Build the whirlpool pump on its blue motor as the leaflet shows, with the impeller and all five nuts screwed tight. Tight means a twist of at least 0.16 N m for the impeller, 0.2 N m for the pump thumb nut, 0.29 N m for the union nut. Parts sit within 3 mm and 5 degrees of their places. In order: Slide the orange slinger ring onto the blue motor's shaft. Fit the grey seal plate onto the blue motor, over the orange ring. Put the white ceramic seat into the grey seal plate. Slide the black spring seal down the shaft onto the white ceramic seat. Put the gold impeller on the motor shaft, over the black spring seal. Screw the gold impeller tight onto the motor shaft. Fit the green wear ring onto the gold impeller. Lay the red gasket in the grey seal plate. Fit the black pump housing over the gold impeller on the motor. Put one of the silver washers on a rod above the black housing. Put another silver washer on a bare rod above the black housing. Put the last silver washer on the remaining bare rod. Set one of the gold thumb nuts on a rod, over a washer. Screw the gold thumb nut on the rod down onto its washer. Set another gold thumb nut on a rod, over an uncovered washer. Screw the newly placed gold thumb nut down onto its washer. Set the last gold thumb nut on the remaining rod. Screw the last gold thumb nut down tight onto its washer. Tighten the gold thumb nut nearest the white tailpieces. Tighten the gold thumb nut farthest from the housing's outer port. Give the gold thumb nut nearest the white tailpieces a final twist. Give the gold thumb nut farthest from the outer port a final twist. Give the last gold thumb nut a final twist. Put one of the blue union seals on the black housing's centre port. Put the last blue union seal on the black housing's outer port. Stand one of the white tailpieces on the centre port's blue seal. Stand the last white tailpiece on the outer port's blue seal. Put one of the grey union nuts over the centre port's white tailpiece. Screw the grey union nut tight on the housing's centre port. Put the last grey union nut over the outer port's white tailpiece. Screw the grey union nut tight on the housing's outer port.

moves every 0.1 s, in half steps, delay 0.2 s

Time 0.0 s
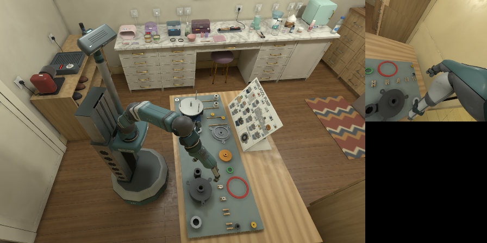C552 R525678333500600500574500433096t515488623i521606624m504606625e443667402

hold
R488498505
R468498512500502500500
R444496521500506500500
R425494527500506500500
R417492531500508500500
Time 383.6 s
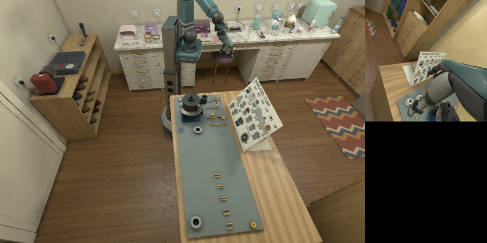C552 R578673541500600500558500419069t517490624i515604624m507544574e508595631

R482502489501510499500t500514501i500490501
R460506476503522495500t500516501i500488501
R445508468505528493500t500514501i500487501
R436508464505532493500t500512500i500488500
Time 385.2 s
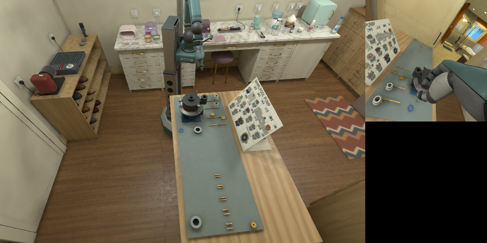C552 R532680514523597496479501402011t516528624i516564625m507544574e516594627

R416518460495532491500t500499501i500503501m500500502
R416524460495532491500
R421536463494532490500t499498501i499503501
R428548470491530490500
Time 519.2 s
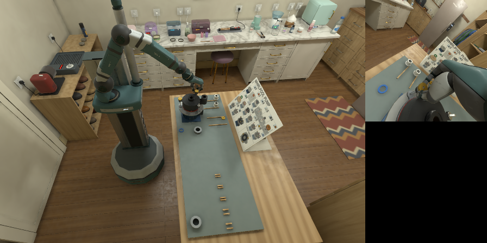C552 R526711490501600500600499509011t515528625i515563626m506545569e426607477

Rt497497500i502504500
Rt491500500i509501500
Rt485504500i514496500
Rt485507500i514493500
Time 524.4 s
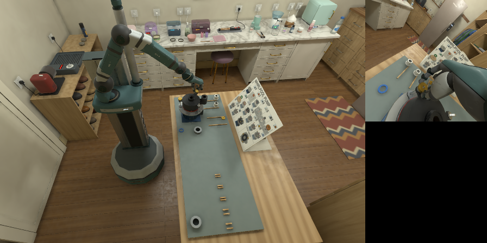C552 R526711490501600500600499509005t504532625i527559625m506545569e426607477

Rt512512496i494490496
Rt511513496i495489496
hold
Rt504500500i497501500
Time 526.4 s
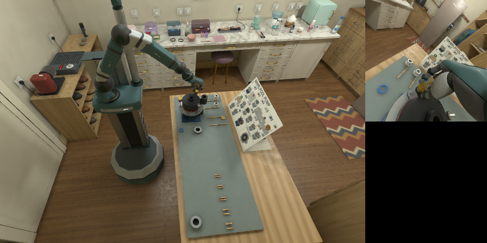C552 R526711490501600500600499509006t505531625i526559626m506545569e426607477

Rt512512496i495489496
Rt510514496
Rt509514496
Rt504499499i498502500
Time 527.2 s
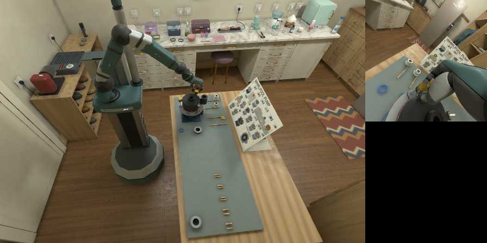C552 R526711490501600500600499509015t517526624i515566625m506545569e426607477

Rt484505500i515495500
Rt488508500i512492500
Rt496509500i504491499
Rt504512500i496489498
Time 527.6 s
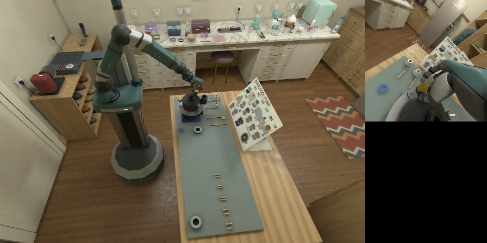C552 R526711490501600500600499509013t503527624i528565626m506545569e426607477

Rt509513499i493487496
Rt511509499i494491497
Rt511508499
Rt512508499i495492497
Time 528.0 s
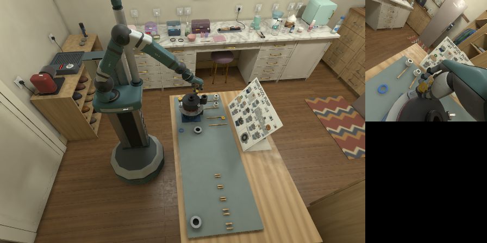C552 R526711490501600500600499509002t502534624i528557625m506545569e426607477

Rt512509498i494491496
Rt512510497i493491496
Rt512511496
Rt512512496i494489496
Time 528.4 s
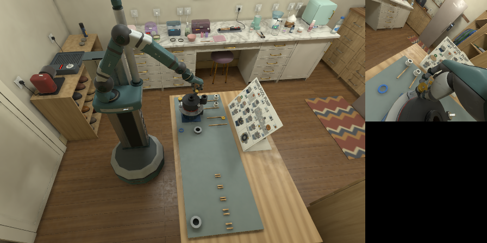C552 R526711490501600500600499509006t505531625i526559626m506545569e426607477

Rt511513496
Ri497488496
Rt504500500i498501500
Rt502497500i498504500
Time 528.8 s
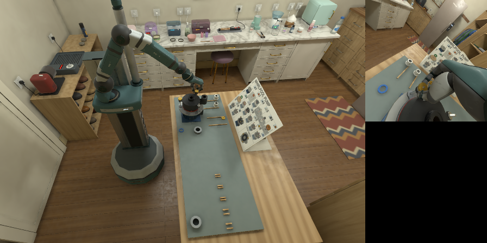C552 R526711490501600500600499509011t514528625i517563626m506545569e426607477

Rt502496500i499505500
Rt497497499i502503499
Rt490499500i508501500
Rt485504500i514496500
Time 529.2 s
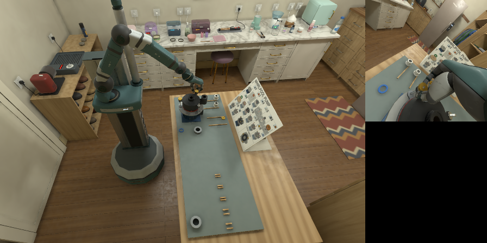C552 R526711490501600500600499509016t517525625i515567626m506545569e426607477

Rt485507500i514493500
Rt492509499i508492499
Rt501511499i499490498
Rt509513499i494487497
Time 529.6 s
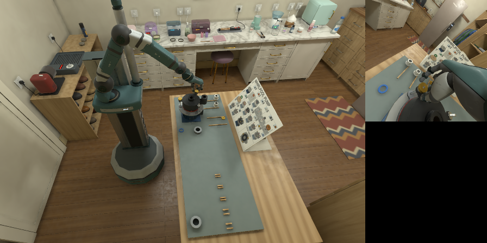C552 R526711490501600500600499509010t501528625i530563626m506545569e426607477

Rt510512499i493488497
Rt511508499i494491497
Rt512508499i494492497
Rt512508498i494492496
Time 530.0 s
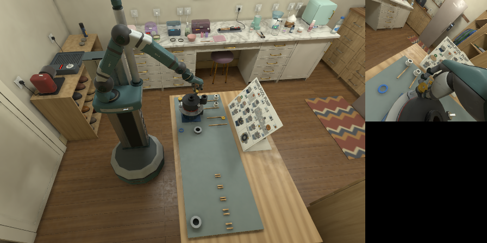C552 R526711490501600500600499509002t502534625i528557625m506545569e426607477

Rt512509497i494491496
Rt512510497i493491496
Rt512511496
Rt511513496i495489496
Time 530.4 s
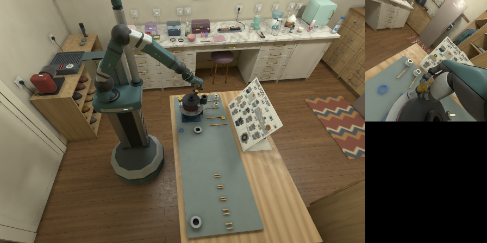C552 R526711490501600500600499509008t507530625i524561626m506545569e426607477

Rt510514496
hold
Rt503498500i498503500
Rt502496500i499505500
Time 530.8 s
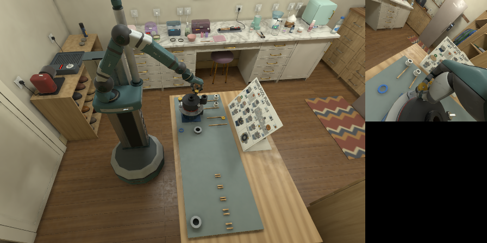C552 R526711490501600500600499509011t514528625i517563626m506545569e426607477

R499500501t500496500
Rt493498500i506502500
Rt486502500i512498500
Rt484506500i515494500
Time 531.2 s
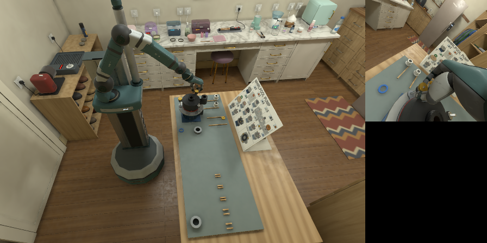C552 R526711490501600500600499509016t517525625i515567626m506545569e426607477

R500500500t489508499i511493499
Rt498510499i503491499
Rt506512499i495488498
Rt510513498i492487496
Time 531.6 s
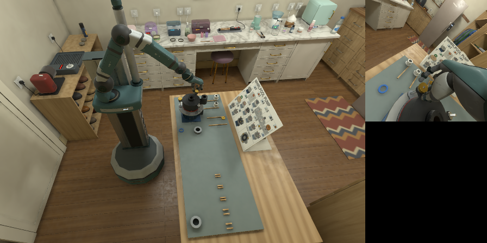C552 R526711490501600500600499509008t500530624i531561625m506545569e426607477

Rt511508499i494491497
Rt511508499
Rt512508499i495492497
Rt512509498i494492496
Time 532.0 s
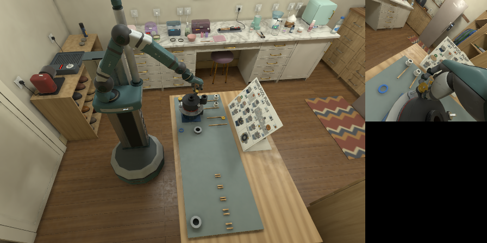C552 R526711490501600500600499509003t502533624i528557625m506545569e426607477

Rt512510497i493491496
Rt512511496i493490495
Rt512512496i494489496
hold
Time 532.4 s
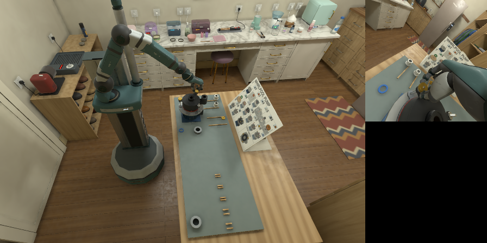C552 R526711490501600500600499509009t508530625i522561626m506545569e426607477

Rt509514496
Rt503499500i498501500
Rt502496500i499504500
Rt501496500i499505500
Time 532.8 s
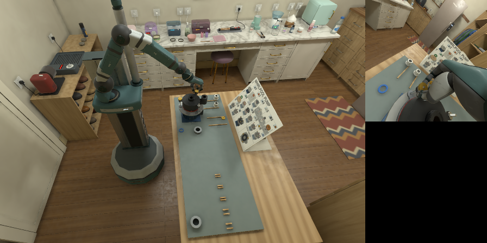C552 R526711490501600500600499509011t516528625i516563626m506545569e426607477

Rt496497500i503503500
Rt489500500i510500500
Rt484505500i514495500
Rt485508499i513493499
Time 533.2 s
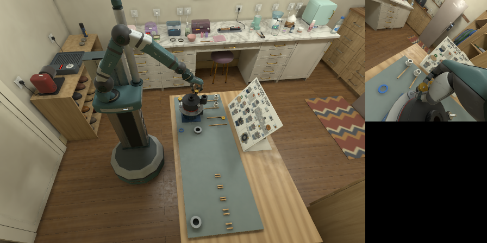C552 R526711490501600500600499509017t515524625i517568626m506545569e426607477

Rt494509499i506492499
Rt503511499i498490498
Rt509513499i493487497
Rt512509500
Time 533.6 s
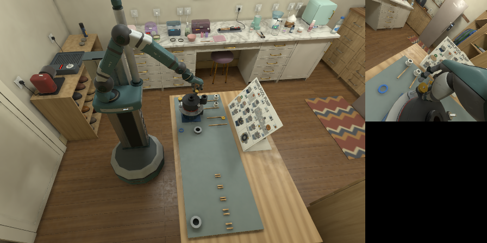C552 R526711490501600500600499509005t500532624i531560625m506545569e426607477

R500500500
Rt512508499i495492497
Rt512509498i494492496
Rt512509497i493491496
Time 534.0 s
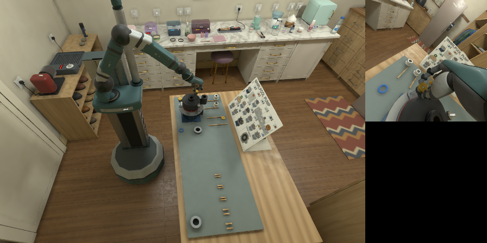C552 R526711490501600500600499509004t503533625i528558626m506545569e426607477

Rt512510496i493491495
Rt512512496i494490496
Rt511513496i495489496
Rt509514496
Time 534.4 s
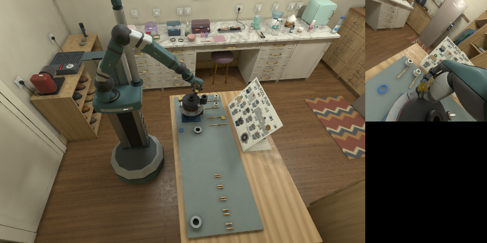C552 R526711490501600500600499509009t508530625i522561626m506545569e426607477

Rt505500500i497501500
Rt503497500i498503500
Rt502496500i499505500
Rt499497500i501503500
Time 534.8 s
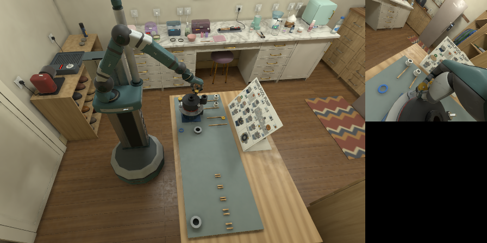C552 R526711490501600500600499509012t516527625i515564626m506545569e426607477

Rt491499500i507501500
Rt485503500i513497500
Rt484507500i514493500
Rt491508499i509492499
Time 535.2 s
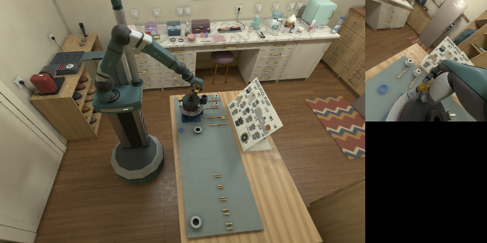C552 R526711490501600500600499509017t514524625i517568626m506545569e426607477

Rt500510499i501491498
Rt508512498i495488497
Rt510513498i493487496
Rt511508500i494491498
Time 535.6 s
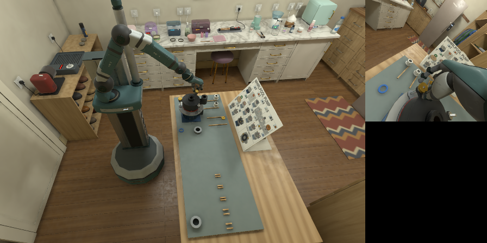C552 R526711490501600500600499509003t501533624i530558625m506545569e426607477

Rt511508499i494492497
Rt512508498
Rt512509497i494491496
Rt512510497i493491496
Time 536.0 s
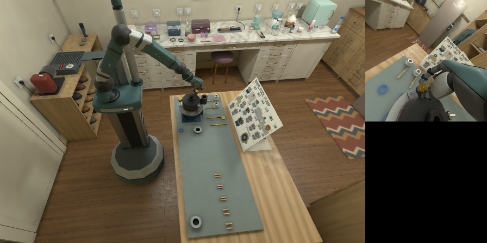C552 R526711490501600500600499509005t504532625i527559626m506545569e426607477

Rt512511497
Rt512513496i495489496
Ri497488496
Rt508514496
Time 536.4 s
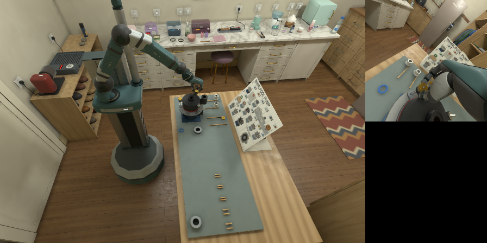C552 R526711490501600500600499509010t511529625i520562626m506545569e426607477

Rt503499500i498502500
Rt502496500i499505500
Rt500496500
Rt495497499i505503499
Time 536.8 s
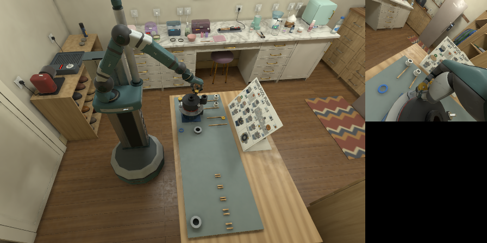C552 R526711490501600500600499509013t516527625i515564626m506545569e426607477

Rt488501500i511499500
Rt484506500i514495500
Rt487508500i511492500
Rt496509499i504491499
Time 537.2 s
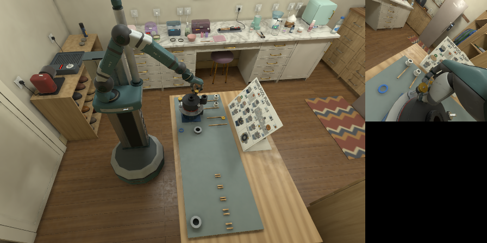C552 R526711490501600500600499509016t509525625i523567626m506545569e426607477

Rt505512499i497489498
Rt510513498i493487496
R500500500t511509499i494491497
Rt511508499
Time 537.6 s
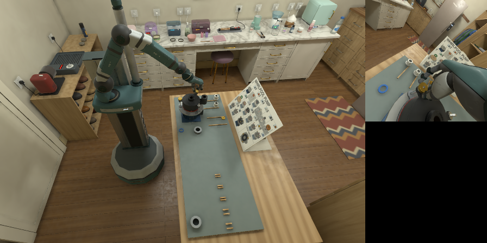C552 R526711490501600500600499509003t501534624i529557625m506545569e426607477

Rt512508499i495492497
Rt512509498i494491496
Rt512510497i493491496
Rt512511497i493490496
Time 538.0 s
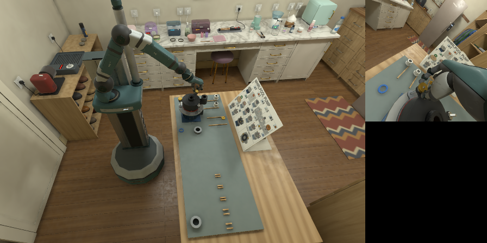C552 R526711490501600500600499509005t504532625i526559626m506545569e426607477

Rt512512496
Rt511513496i496488496
hold
Rt504500500i498501500
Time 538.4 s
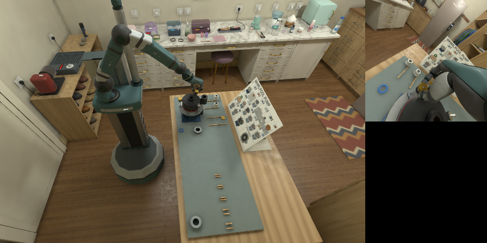C552 R526711490501600500600499509010t512528625i518562626m506545569e426607477

Rt502497500i499504500
Rt501496500i499505500
Rt497497499i502503499
Rt490500499i508501499
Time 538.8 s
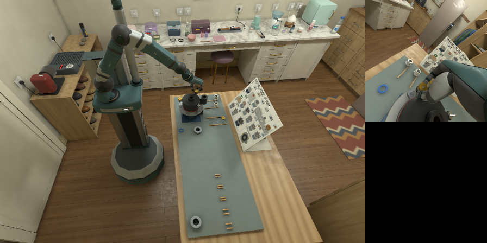C552 R526711490501600500600499509014t517526625i515565626m506545569e426607477

Rt485504500i514496500
Rt485507500i514493500
Rt492508500i508492500
Rt501511499i499490498
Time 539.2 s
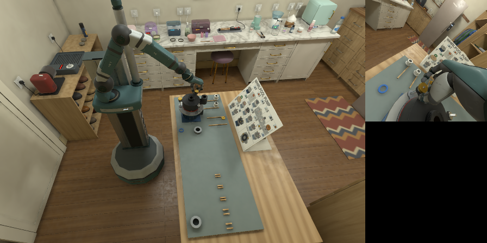C552 R526711490501600500600499509014t505526625i526566626m506545569e426607477

Rt509513499i494488497
Rt510512498i493488496
R500500500t511508499i494491497
Rt512507499
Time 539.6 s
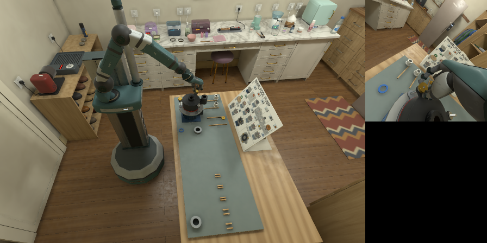C552 R526711490501600500600499509002t501534624i529557625m506545569e426607477

Ri494492497
Rt512509497i494492496
Rt513510497i494491496
Rt513512496i494490496
